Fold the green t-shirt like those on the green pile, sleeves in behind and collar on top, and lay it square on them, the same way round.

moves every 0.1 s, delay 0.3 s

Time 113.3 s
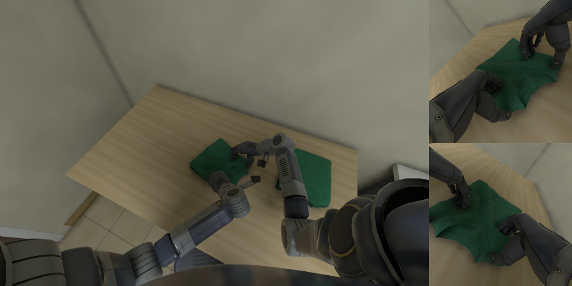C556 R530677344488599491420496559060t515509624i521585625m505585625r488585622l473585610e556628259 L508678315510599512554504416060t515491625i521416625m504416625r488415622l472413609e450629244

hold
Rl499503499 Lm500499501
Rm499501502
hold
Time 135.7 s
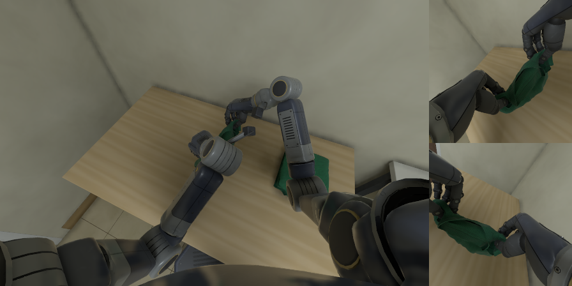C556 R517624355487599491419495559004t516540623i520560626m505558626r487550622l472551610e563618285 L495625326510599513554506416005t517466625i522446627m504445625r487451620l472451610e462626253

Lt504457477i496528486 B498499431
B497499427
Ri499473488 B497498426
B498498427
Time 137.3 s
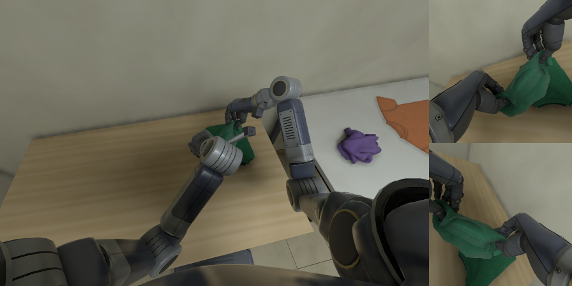C556 R517624355487599491419495559004t514539623i522559626m503558627r487550623l472551610e563618286 L494625326509599513554506416004t519464625i521444627m504446625r488452620l472451610e461626254

hold
hold
hold
hold
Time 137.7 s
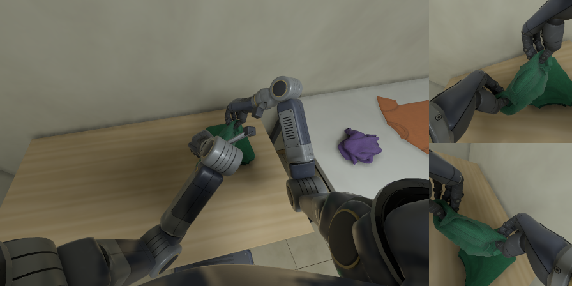C556 R517624355487599491419495559004t514539623i522559626m503558627r487550623l472550610e563618286 L495624326509599513554506416004t519464625i521444627m504446625r488452620l472451610e462626254

hold
hold
hold
hold
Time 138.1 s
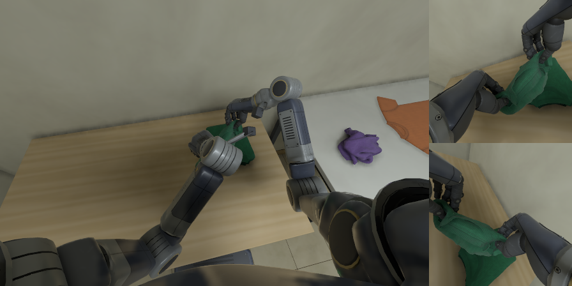C556 R517624355487599491419495559004t514539623i522559626m503558627r487550623l472550610e563618285 L495625326509599513554506416004t519464625i521444627m504446625r488452620l472451610e462626254

hold
R500499500 L499499500
R501498502500501500500 L499498503
R502497506501503500500 L498498507500502500500
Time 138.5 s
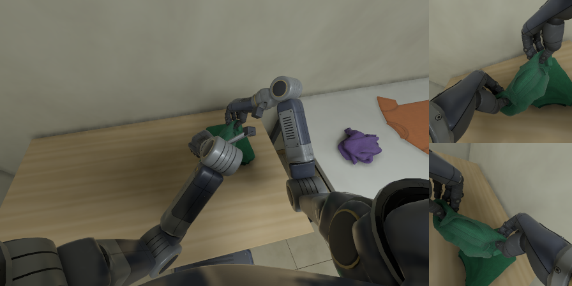C556 R517624355487599491419495559004t514539623i522559626m503558627r487550623l472550610e563618286 L495625326509599513554506416004t519464625i522444627m504446625r488452620l472451610e462626254

R502496508501504500500 L498497511500504500500
R503496511500506500500 L497496515500505500500
R504496514500507499500 L497495519500507500500
R504495516500508499500 L497495523500508500500
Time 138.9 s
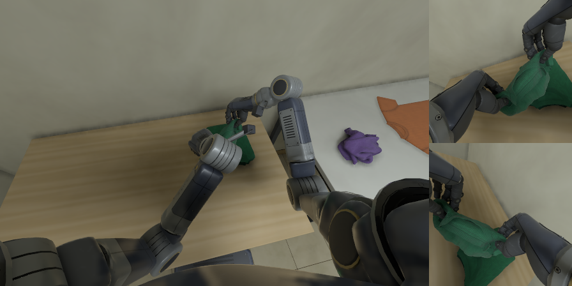C556 R517623356487599491421495561004t514539623i522559626m503558627r487550623l472550610e563618286 L494624328509599513552506415004t519464625i521444627m504446625r488452620l472451610e462625255

R505494517500509500500 L497494526500508499500
R506494519501509500500m502484493 L497494528501509499500
R506494521501510500500 L497495530501510500500
R505495522500511500500 L497496532500511500500
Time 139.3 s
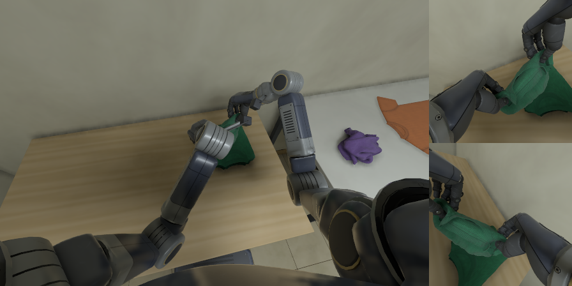C556 R520621364486599492428496569004t514539623i522559626m503558627r487550623l472550610e564615290 L494622338511599511542506410004t519464625i521444627m504446625r488452620l472451610e464623261

R505496522500511500500 L497496533500511500500
R506498522501511500500 L497497534501511500500
R506499522501511500500 L498498534501511499500
R505499521501511500500 L498499533501511499500
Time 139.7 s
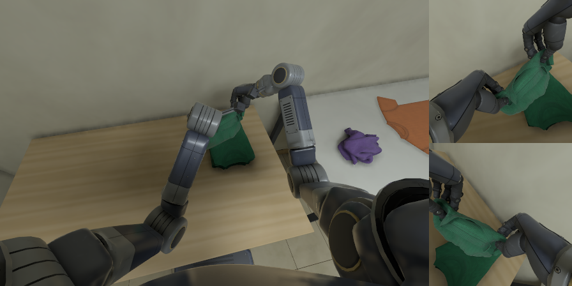C556 R523620374485599495440495580005t513539623i522558626m505559627r487550623l472550610e563612295 L493620353513599509528505404004t520464625i521444627m504446625r488452619l472451610e466619269

R504499520500511500500 L498500532501510500500
R504500519500510500500 L499501530500509500500
R503501517501509500500 L499502528500509500500
R503501515501508499500 L499502525501508500500
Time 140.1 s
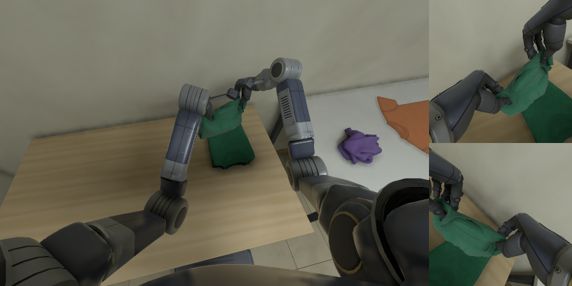C556 R525620384484599497454495589004t513539623i522558626m505559627r487550623l472550610e562609298 L493620368514599507511506401004t520464625i521444627m504446625r488452619l472451610e466614278

R503501512500507499500 L499501521501507499500
R501501509500506500500 L499501517500506499500
R501500508501505500500 L499501513500505500500t500459478
R501500505501503500500 L499500508
